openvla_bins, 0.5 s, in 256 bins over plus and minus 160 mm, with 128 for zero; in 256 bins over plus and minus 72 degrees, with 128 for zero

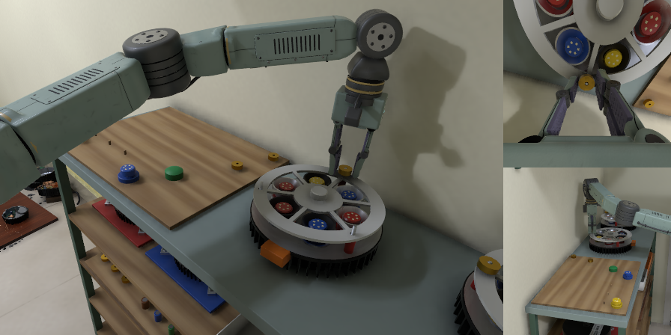R 185 -5 694, -6 86 50, -91 -26 32, 31. Base. Camera 433, 7 -86 -50

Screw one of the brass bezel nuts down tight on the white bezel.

128 128 128 135 43 78 64 128 128 128
